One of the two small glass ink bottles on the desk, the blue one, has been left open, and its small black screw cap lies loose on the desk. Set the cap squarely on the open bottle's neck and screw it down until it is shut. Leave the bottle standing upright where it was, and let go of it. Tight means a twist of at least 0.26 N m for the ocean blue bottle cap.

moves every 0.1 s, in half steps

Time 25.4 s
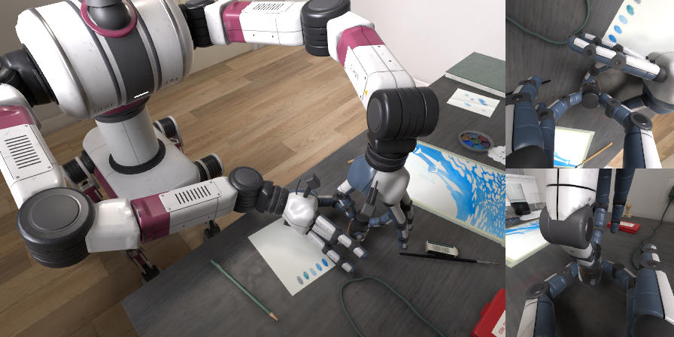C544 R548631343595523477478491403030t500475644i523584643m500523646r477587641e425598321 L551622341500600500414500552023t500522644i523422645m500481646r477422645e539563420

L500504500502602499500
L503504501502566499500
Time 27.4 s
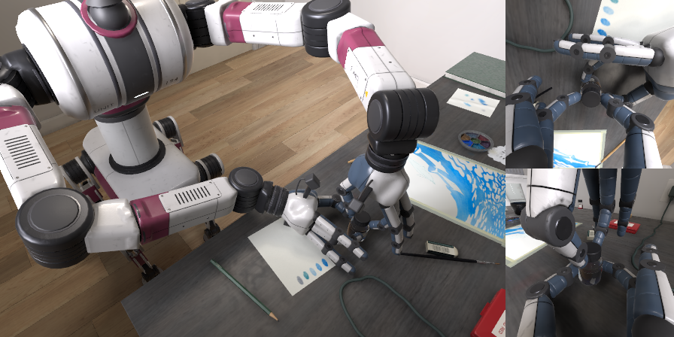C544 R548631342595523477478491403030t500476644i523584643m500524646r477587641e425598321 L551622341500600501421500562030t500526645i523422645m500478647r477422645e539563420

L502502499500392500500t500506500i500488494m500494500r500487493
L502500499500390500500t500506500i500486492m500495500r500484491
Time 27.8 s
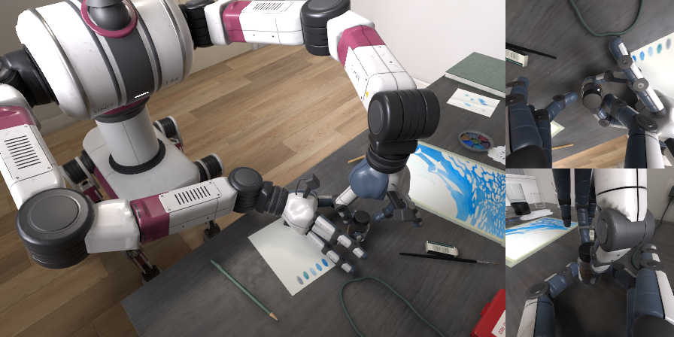C544 R548631343595523477478491403030t500475644i523584643m500524646r477587641e425598321 L551623341500600500401500485040t500531645i523405636m500473647r477406636e538562420

L501500502500388500500t500499500i500490492r500490492
L501500502500388500500
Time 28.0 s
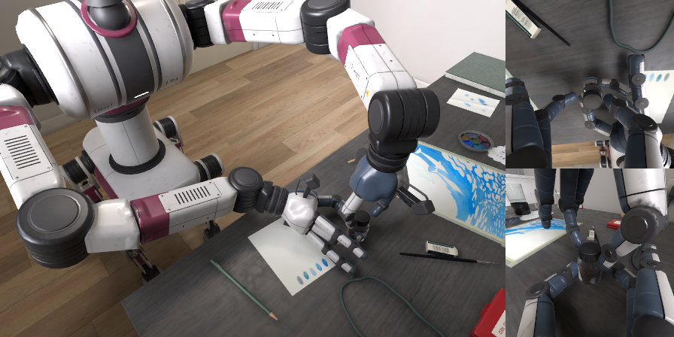C544 R548631343595523477478491403030t500475644i523584643m500524646r477587641e425598321 L551623342500600500411500455040t500530645i523402633m500473647r477402633e538562420

L499500503500388500500t500499500
L499502503500388500500i500493494
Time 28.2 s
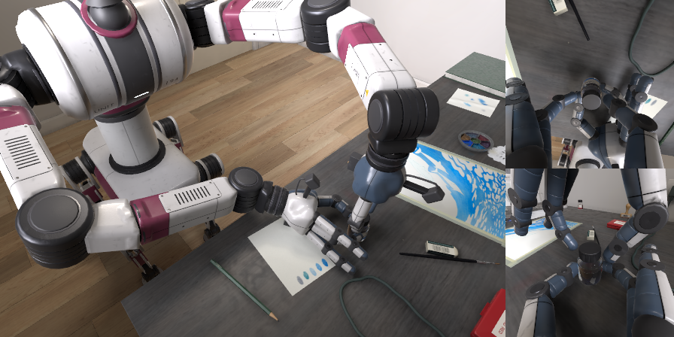C544 R548631343595523477478491403030t500475644i523584643m500524646r477587641e425598321 L551623342500600500436500423040t500530645i523403634m500473647r477398630e538561420

L499502503500388500500r500499499
L500500500500396500500i500496496
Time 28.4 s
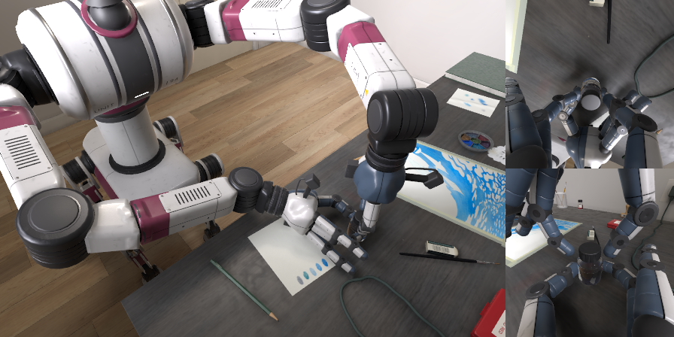C544 R548631343595523477478491403030t500475644i523584643m500524646r477587641e425598321 L551623342500600500482500402039t500530645i523397629m500473647r477398630e538560420

L500500500500434500500
L500500500500474500500
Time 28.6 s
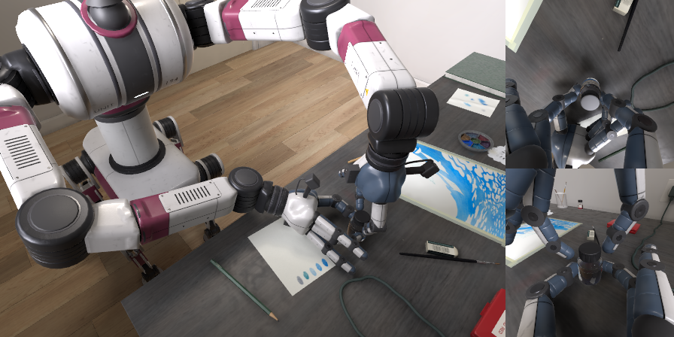C544 R548631343595523477478491403030t500475644i523584643m500524646r477587641e425598321 L551623342500600500501500400039t500530645i523398629m500473647r477398629e538560420

hold
hold
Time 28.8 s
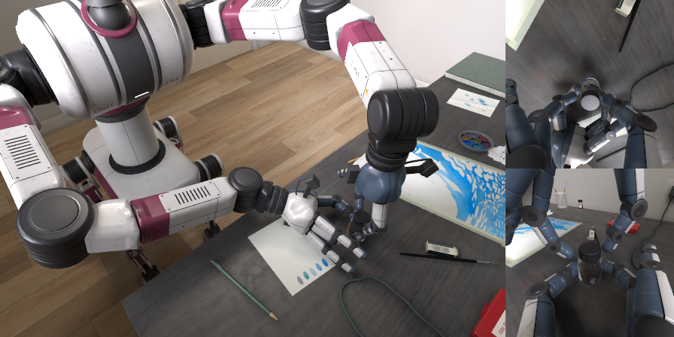C544 R548631343595523477478491403030t500475644i523584643m500524646r477587641e425598321 L551623342500600500502500400039t500530645i523398629m500473647r477398629e538560420

hold
L496500500t500495500m500505500
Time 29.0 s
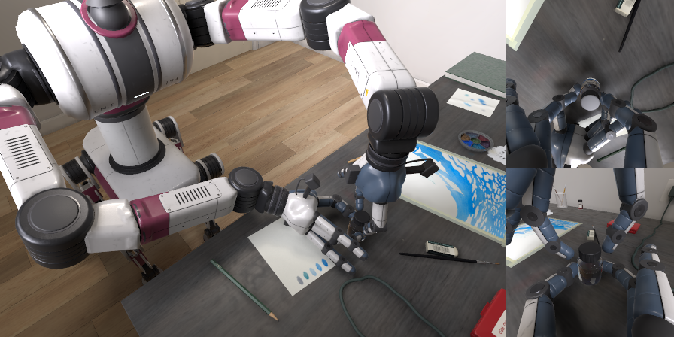C544 R548631343595523477478491403030t500475644i523584643m500524646r477587641e425598321 L551623342500600500502500400039t500530645i523398629m500473647r477398629e538560420

hold
L496500500t500495500m500505500
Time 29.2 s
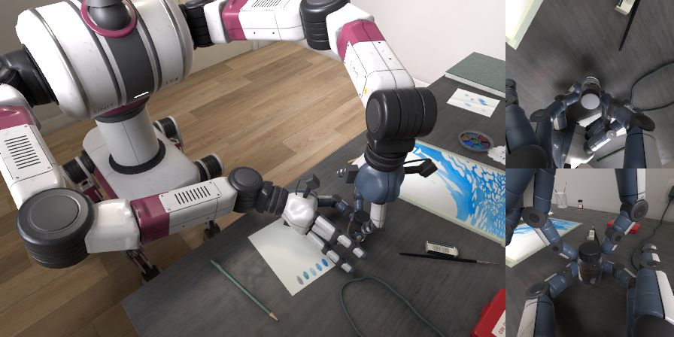C544 R548631343595523477478491403030t500475644i523584643m500524646r477587641e425598321 L551623342500600500502500400033t500527645i523398629m500476647r477398629e538559420

Lt500495500m500505500
Lt500495500m500505500
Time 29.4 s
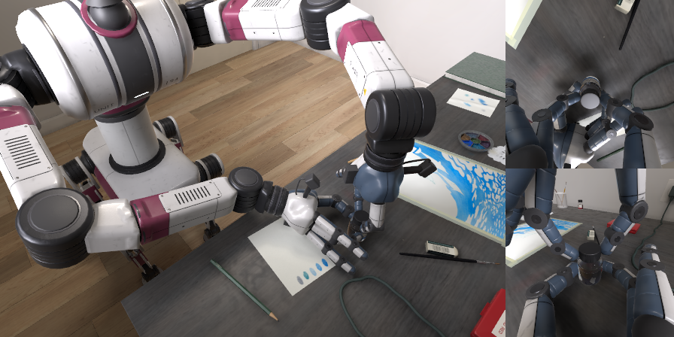C544 R548631343595523477478491403030t500475644i523584643m500523646r477587641e425598321 L550623342500600500502500400029t500525645i523398629m500478647r477398629e538559421

Lt500500499m500505500
Lt500495499m500507498
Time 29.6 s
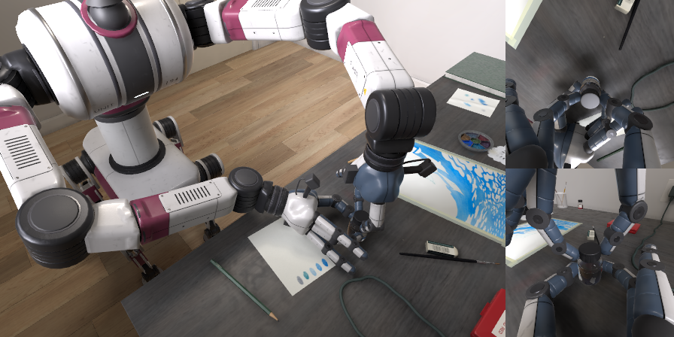C544 R548631343595523477478491403030t500475644i523584643m500524646r477587641e425598321 L550623342500600500502500400027t500524645i523398629m500480647r477398629e538559421

Lt500485494i500503503m500522490r500505504
Lt500475489i500505504m500534481r500506505
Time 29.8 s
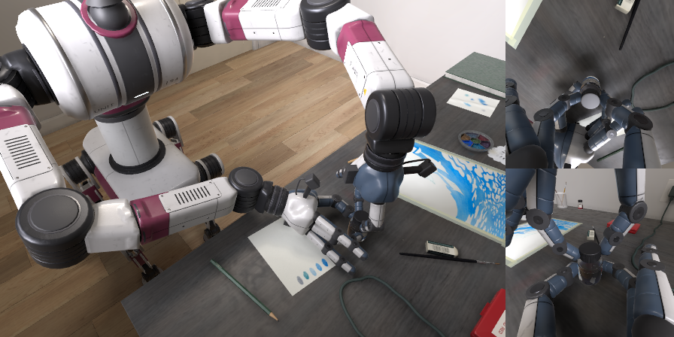C544 R548631343595523477478491403030t500475644i523584643m500524646r477587641e425598321 L550623342500600500502500400024t500523645i523399630m500481646r477400631e538559421

L500500500500504500500t500472487i500506505m500537478r500506505
L500500500500526500500t500473488i500506505m500537479r500506505
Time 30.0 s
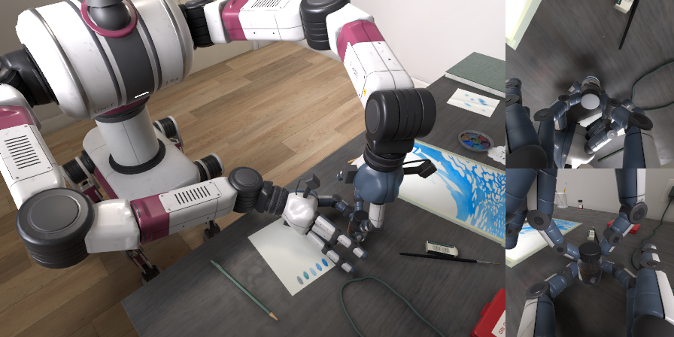C544 R548631343595523477478491403030t500475644i523584643m500523646r477587641e425598321 L550623342500600500498500400023t500522644i523403633m500482646r477403634e538559421

L502502499500554500500i500506505r500506505
L502502499500582500500i500507505r500507505
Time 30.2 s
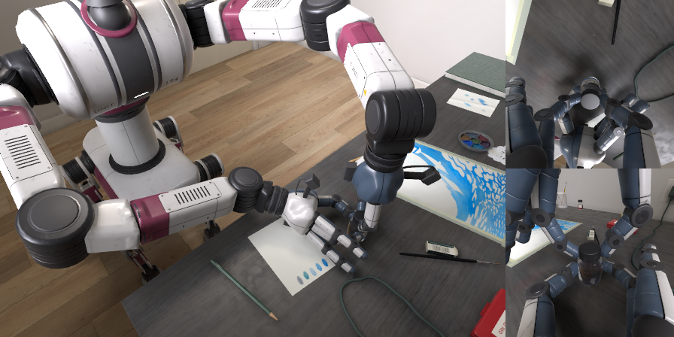C544 R548631343595523477478491403030t500475644i523584643m500523646r477587641e425598321 L551623342500600500475500403023t500522644i523406636m500482646r477407637e538560420

L502502499500600500500i500507504r500507504
L502502499500608500500i500507504r500505503
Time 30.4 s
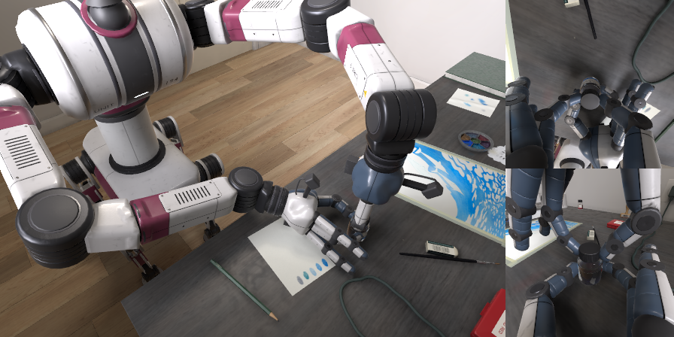C544 R548631343595523477478491403030t500475644i523584643m500523646r477587641e425598321 L551623342500600500440500420023t500522644i523411639m500482646r477412640e538561420

L502502499500610500500i500507504r500506503
L500502500500610500500i500507504r500507504
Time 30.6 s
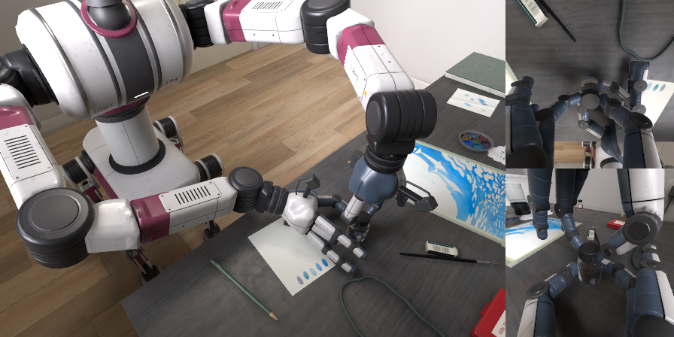C544 R548631343595523477478491403030t500475644i523584643m500523646r477587641e425598321 L551623342500600500413500450022t500522644i523415641m500482646r477414641e539562420

L501502502500602500500i500507504
L503502501500564500500i500507503r500505503
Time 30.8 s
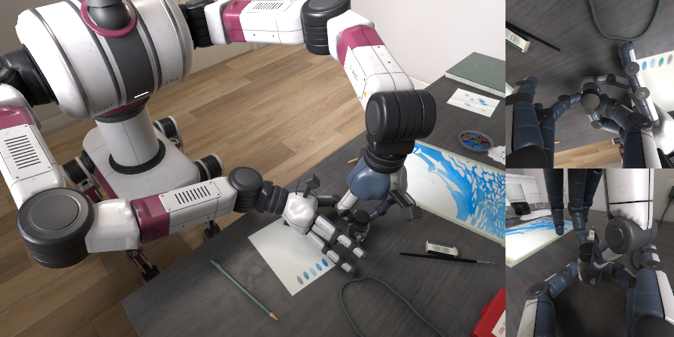C544 R548631343595523477478491403030t500475644i523584643m500523646r477587641e425598321 L551623342500600500403500476022t500522644i523418643m500482646r477418643e539562420

L502502499500524500500
hold
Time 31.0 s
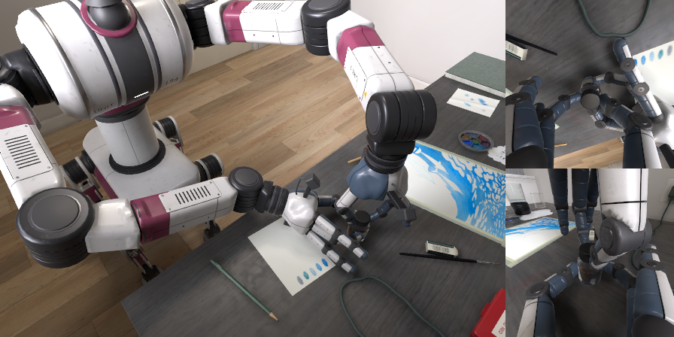C544 R548631343595523477478491403030t500475644i523584643m500523646r477587641e425598321 L551623342500600500401500487022t500522644i523422645m500482646r477420645e539563420

hold
L501502502500514500500
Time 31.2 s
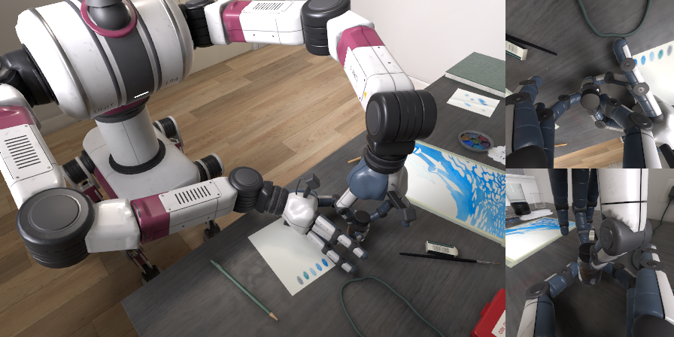C544 R548631343595523477478491403030t500475644i523584643m500523646r477587641e425598321 L551623342500600500401500488022t500522644i523423645m500482646r477420645e539563420

L501502502500528500500
L502502499500536500500
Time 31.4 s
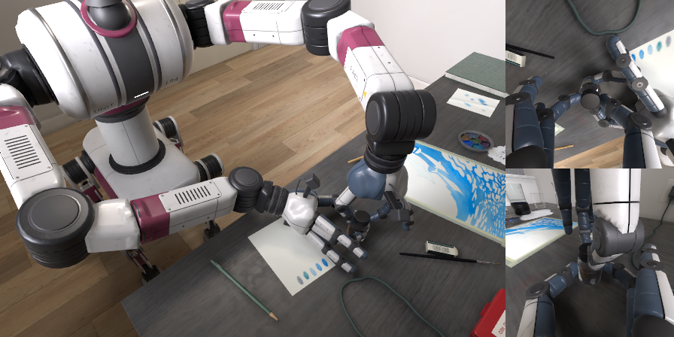C544 R548631343595523477478491403030t500475644i523584643m500523646r477587641e425598321 L551623342500600500400500500022t500522644i523423645m500482646r477421645e539563420

L502502499500536500500
L502502499500530500500
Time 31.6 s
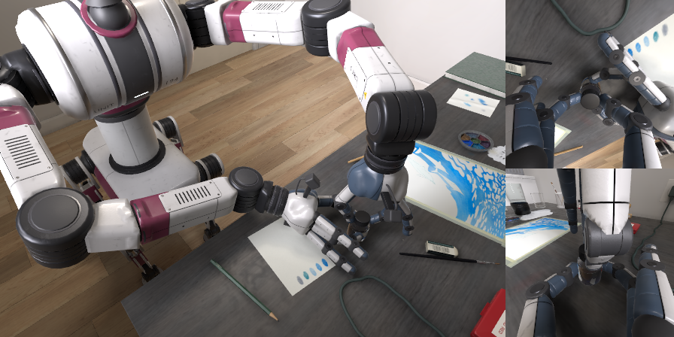C544 R548631343595523477478491403030t500475644i523584643m500523646r477587641e425598321 L551623342500600500401500510022t500522644i523423645m500482646r477421645e539563420

L503502501500524500500
L500502500500522500500
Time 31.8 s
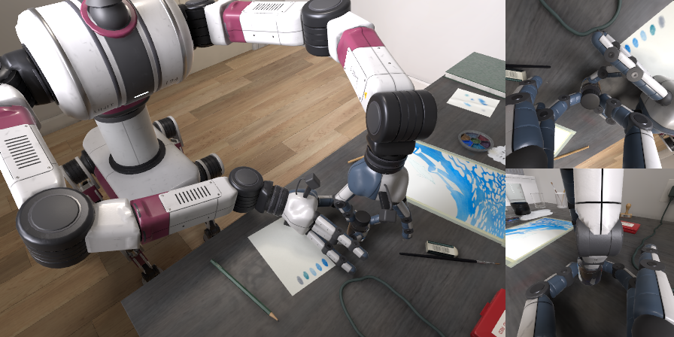C544 R548631343595523477478491403030t500475644i523584643m500523646r477587641e425598321 L551623342500600500402500521022t500522644i523423645m500482646r477421645e539563420

L500502500500524500500
L502502499500524500500
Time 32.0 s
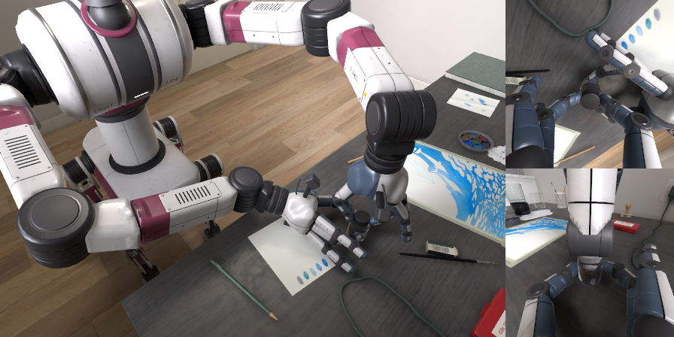C544 R548631343594523476478491403030t500475644i523584643m500523646r477587641e425598321 L551623342500600500404500530022t500522644i523423645m500482646r477421645e539563420

L503502501500522500500
L500502500500522500500
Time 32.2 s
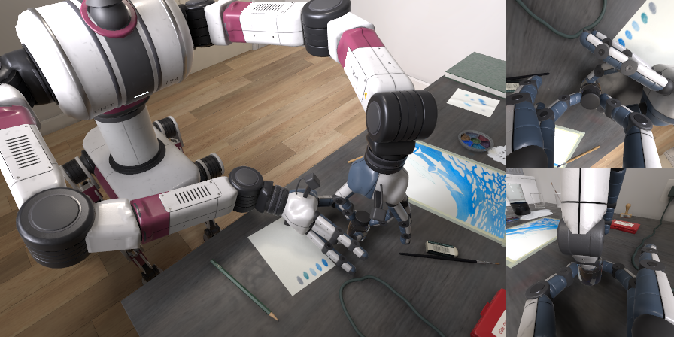C544 R548631343594523476478491403031t500475645i523584643m500523646r477587641e425598321 L551623342500600500407500537022t500522644i523423645m500482646r477421645e539563420

L500502500500522500500
L500502500500518500500
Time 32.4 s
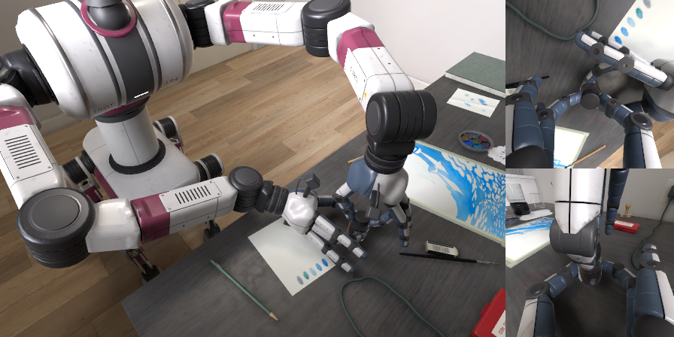C544 R548631343594523476478491403031t500475645i523584643m500523646r477587641e425598321 L551623342500600500409500542022t500522644i523423645m500482646r477421645e539563420

L502502499500512500500
L502502499500510500500
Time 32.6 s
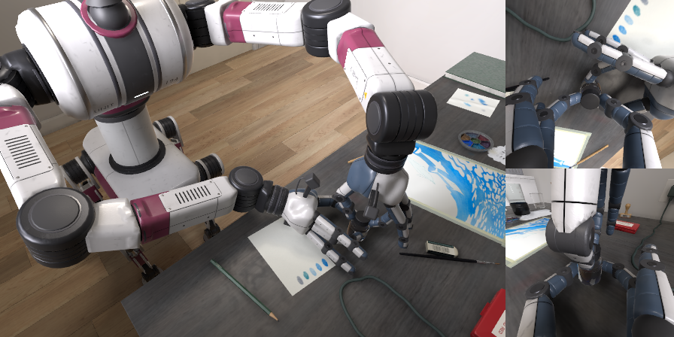C544 R548631343594523476478491403031t500475645i523584643m500523646r477587641e425598321 L551623341500600500412500547022t500522644i523423645m500482646r477421645e539564420

L500502500500508500500
L500502500500508500500
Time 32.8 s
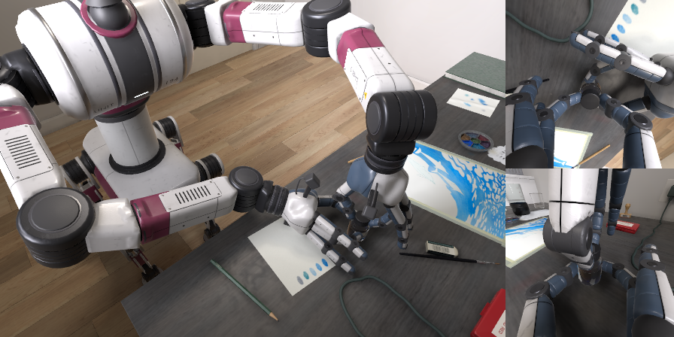C544 R548631343594523476477491403031t500475645i523584643m500523646r477587641e425598321 L551623342500600500413500549022t500522644i523423645m500482646r477421645e539564420

L500502500500510500500
L500502500500510500500
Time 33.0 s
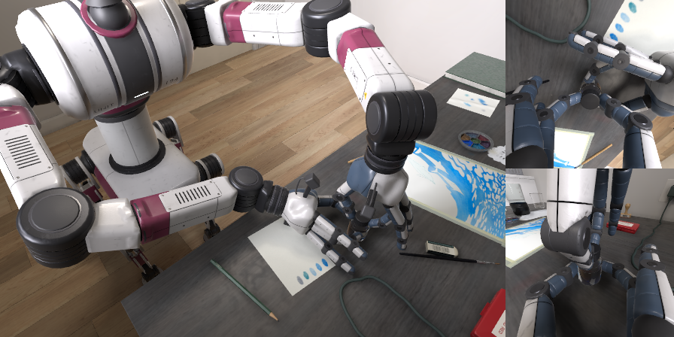C544 R548631343594523476477491403031t500475645i523584643m500523646r477587641e425598321 L551623342500600500414500552022t500522644i523423645m500482646r477421645e539564420

L500502500500510500500
L502502499500508500500
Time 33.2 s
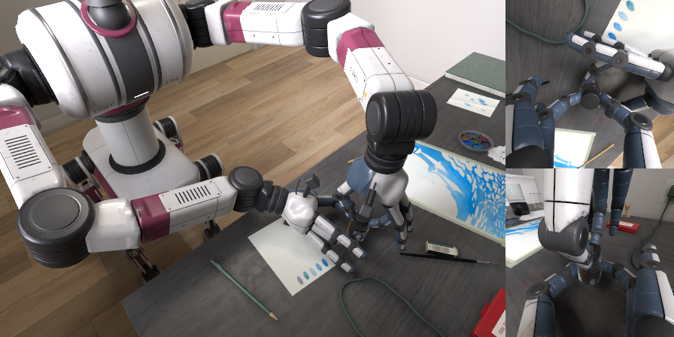C544 R548631343594523476477491403031t500474645i523584643m500523646r477587641e425598321 L551623342500600500416500554022t500522644i523423645m500482646r477421645e539564420

L502502499500508500500
L500502500500510500500
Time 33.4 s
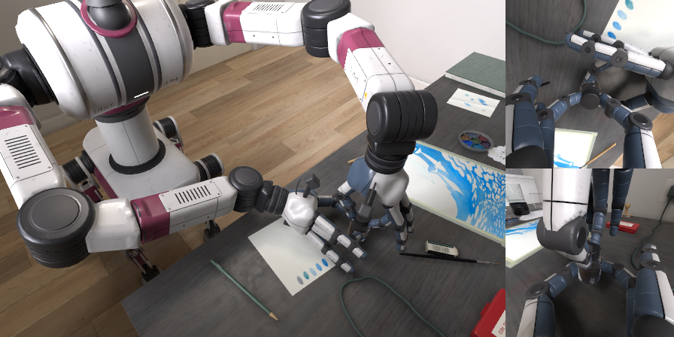C544 R548631342594523476477491403030t500475645i523584643m500522646r477587641e425598321 L551623342500600500417500556022t500522644i523423645m500482646r477421645e539564420

L500502500500510500500
L500502500500510500500
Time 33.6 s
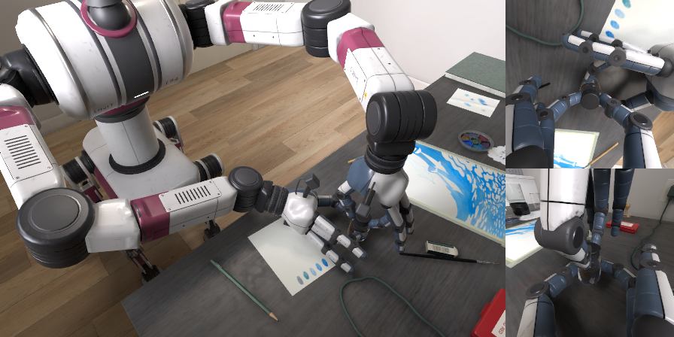C544 R548631343594523476477491403030t500475645i523584643m500522646r477587641e425598321 L551623342500600500418500558022t500522644i523423645m500482646r477421645e539564420

L500502500500510500500
L500502500500510500500
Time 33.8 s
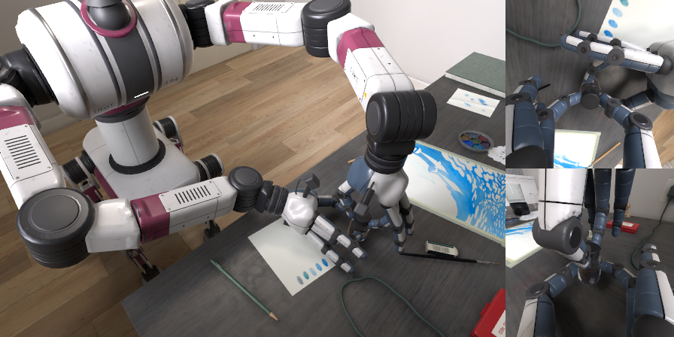C544 R548631343594523476477491403030t500475645i523584643m500522646r477587641e425598321 L551623342500600500421500561022t500522644i523423645m500481646r477421645e539564420

L500502500500508500500
L499502498501508502500
